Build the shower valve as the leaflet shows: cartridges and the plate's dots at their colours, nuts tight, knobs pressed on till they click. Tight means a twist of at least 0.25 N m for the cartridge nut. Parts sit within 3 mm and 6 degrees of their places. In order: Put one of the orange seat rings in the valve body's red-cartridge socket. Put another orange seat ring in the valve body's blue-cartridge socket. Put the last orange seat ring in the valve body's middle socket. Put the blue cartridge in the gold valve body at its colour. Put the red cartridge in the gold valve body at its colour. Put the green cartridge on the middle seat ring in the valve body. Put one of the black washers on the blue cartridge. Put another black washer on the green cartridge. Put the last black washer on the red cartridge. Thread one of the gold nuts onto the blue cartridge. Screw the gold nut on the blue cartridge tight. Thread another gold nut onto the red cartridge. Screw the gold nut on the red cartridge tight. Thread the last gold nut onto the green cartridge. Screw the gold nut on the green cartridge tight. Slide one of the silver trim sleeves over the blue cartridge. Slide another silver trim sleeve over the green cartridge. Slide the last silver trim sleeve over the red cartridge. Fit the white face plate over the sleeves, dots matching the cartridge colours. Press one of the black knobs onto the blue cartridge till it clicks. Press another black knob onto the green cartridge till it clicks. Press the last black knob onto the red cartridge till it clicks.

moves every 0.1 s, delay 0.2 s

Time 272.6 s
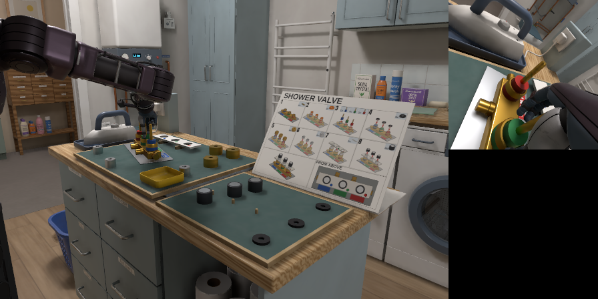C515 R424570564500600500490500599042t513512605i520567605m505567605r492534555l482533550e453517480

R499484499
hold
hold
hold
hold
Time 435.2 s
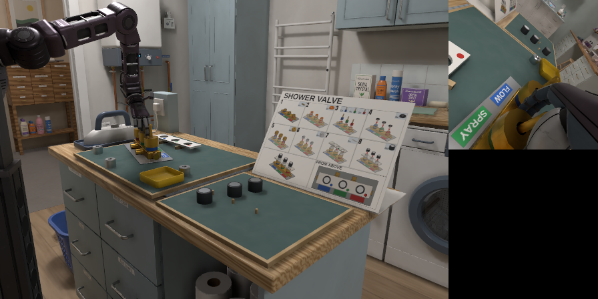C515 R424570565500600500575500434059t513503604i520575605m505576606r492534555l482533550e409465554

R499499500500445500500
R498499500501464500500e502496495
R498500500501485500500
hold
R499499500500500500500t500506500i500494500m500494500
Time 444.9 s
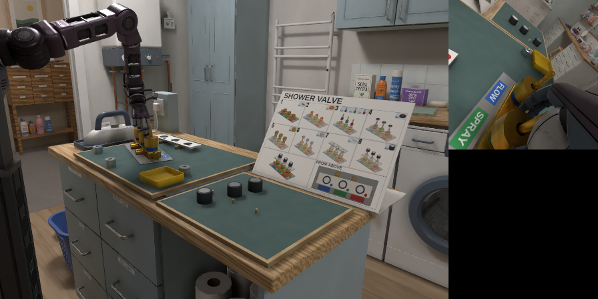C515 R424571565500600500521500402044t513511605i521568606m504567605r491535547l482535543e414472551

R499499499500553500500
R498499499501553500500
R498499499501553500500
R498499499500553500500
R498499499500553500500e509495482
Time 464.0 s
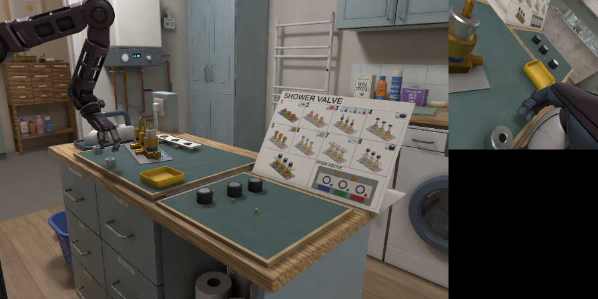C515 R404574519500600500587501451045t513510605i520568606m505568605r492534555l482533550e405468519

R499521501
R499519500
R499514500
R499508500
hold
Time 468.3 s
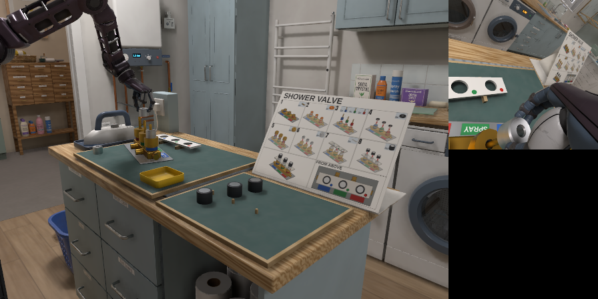C515 R424547565500600500599500484029t513518604i520559605m506560605r491536547l482535543e398455520

R499500500
hold
R499501500
R499500500
hold
hold
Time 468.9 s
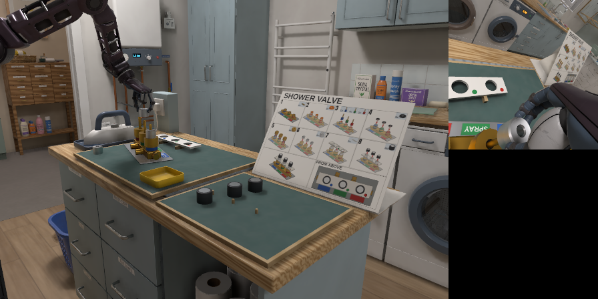C515 R424548565500600500599500484029t513518604i520559605m506560605r491536547l482535543e398456520

R500505499500500499500
R500510498
R500514499
R499516499
R499520500
R499524500
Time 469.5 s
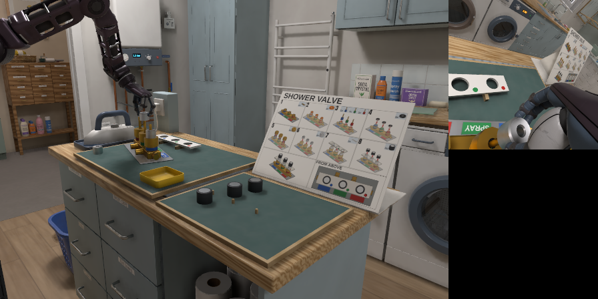C515 R424553565500600500599500484029t513518604i520559605m506560605r491536547l482535543e400459522

R499524500
R499521500t501509498i499496499m500495498
R499512499t500503500i500499500m500498500
R499504499t500499500i500501500m500501500
Rt500497500i500503500m500504500
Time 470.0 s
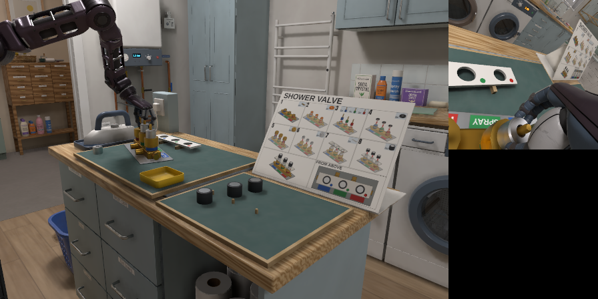C515 R424563565500600500599500484029t513517604i520559605m506560605r491536547l482535543e403468524

Rt500495500i500505500m500505500
Rt500493500i500508500m500507500r500500501l500500502
Rt500496500i500506500m500505500r500499505l500499503
Rr500500504l500498505
Rr500499503
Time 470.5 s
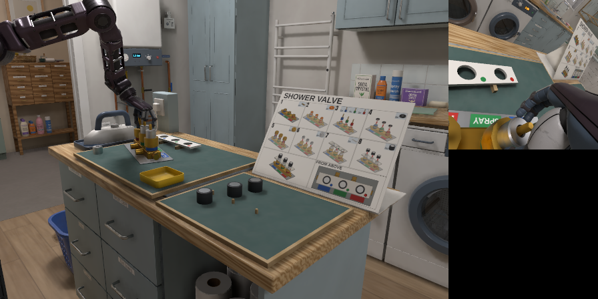C515 R424563565500600500599500484044t513511604i520567605m506567605r491535549l482534545e403468524

Rr500500502l500500502
Rl501500501
Rr500500502l501500501
hold
Rr500500502l500500502
R499494500
R499485500l500500501
R494475499r500499501
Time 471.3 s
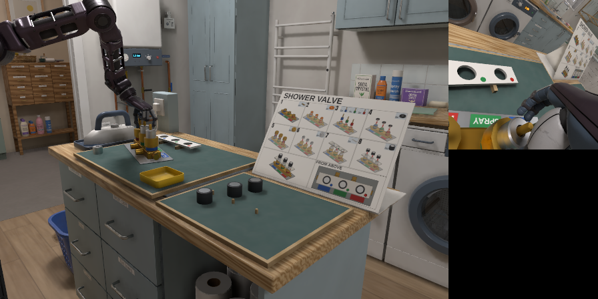C515 R424563565500600500599500484045t513511604i520568605m506568605r491535554l482533550e403467524

R486468498
R478472497500496500500t500499500i500501500m500501500
R474484497500491500500
R468500496500486500500
R460512496499483500500
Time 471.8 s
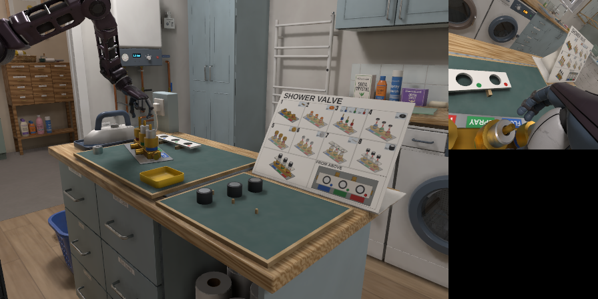C515 R418551564501600500599499487045t513510604i520568605m506568605r492534556l482533550e398457521

R454520494499483501500
R450523494500483501500e506521513
R450523494500483500500e502522521
R452523494500484500500e496521530
R457522495500485500500e493521531
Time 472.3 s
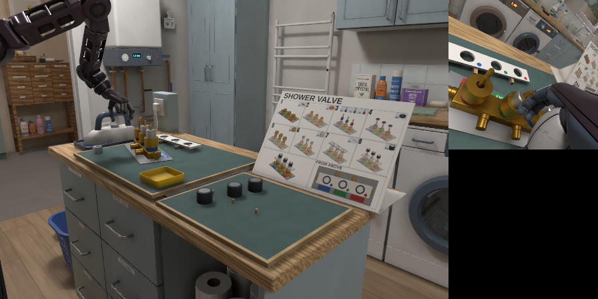C515 R398559562501600500599499516046t513510604i520569605m506569605r492534556l482533550e400463527

R466520496500488501500e495520525
R477519497500492501500e495520520
R487519498500496501500e495518517
R494516499e496513513
R497509500
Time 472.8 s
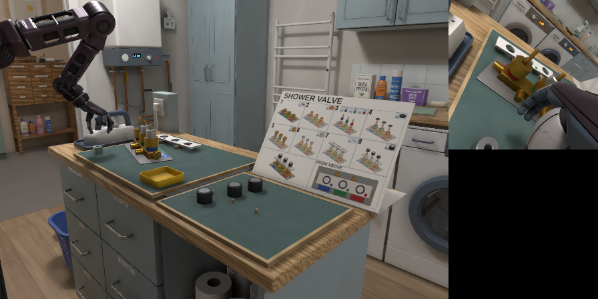C515 R381570559501600500594499535046t513510604i520569605m506569605r492534556l482533550e397474539

hold
hold
hold
hold
R497503500500494500500e495500505
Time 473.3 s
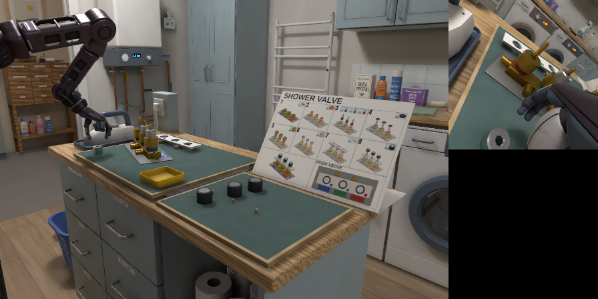C515 R380572559500600500593500536046t513510604i520569605m506569605r492534556l482533550e397476541

R494509501500488500500e491500512
R494515500500487500500e494509511
R495519500500490500500e500516507
R497520500500494500500
R499518500
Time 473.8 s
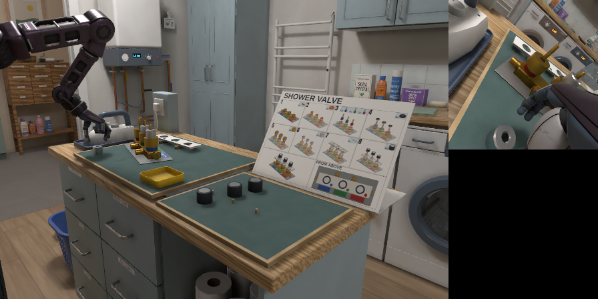C515 R379576560500600500588500548046t513510604i520569605m506569605r492534556l482533550e395479545

R499510500
hold
hold
R499500499t500506500i500494500m500494500
Rt500512500i500488500m500488500
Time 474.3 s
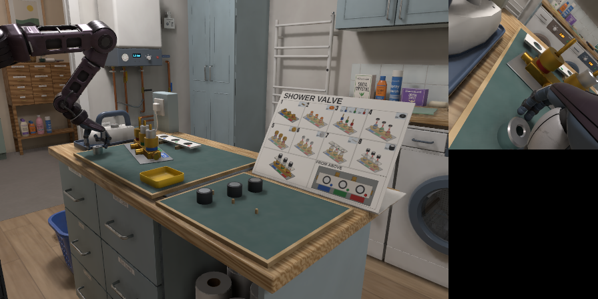C515 R378582560500600500586500551046t513510604i520569605m506569605r492534556l482533550e395484545

Rt500503500i500497500m500496500
Rt500506499i500498499m499498499r500500499l500500499
Rt501510498i499497499m499497499r500500497l501500498
Rt501513498i499494499m500494499
Rm500494499l501500498
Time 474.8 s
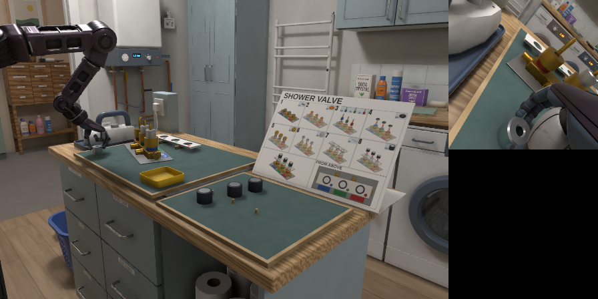C515 R378583560500600500586500551031t513518604i520562605m505562605r492534555l482533549e395484545

Rt500510498i500494499m500494498r500500498l501500498
Rm500494498r500500498
Rt500511498r500500498l500500498
Rr500500498l500500498
hold
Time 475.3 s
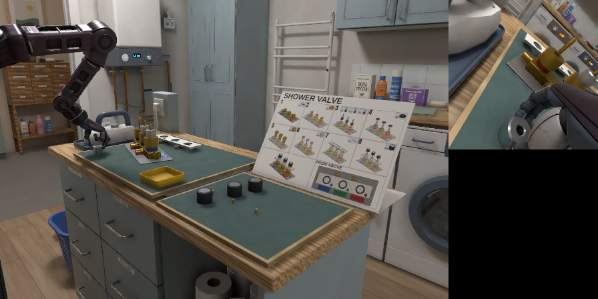C515 R378583560500600500586500551029t513519604i520560605m505561605r492534551l483533547e395484545

R499495500r500500498l500500498
R499485501
R503473504
R510462508500499500500e490451492
R520459513500497500500r500501499l500501499e484441489
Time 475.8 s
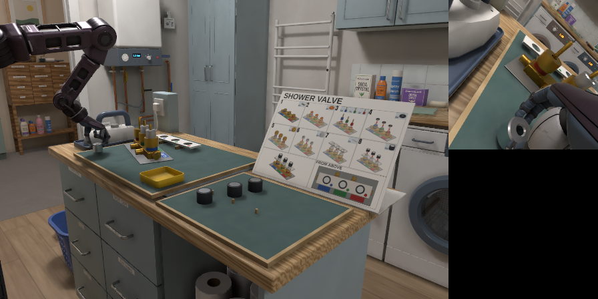C515 R379577560500600500586500551029t513519604i520560605m505561605r492533549l482533544e395478544

R530460519500496500500e481441485
R536464523500495499500e484451482
R539466526500495499500e492463477
R538467526500494499500r500501499l500501500e500476473
R538467526500494500500e502482474
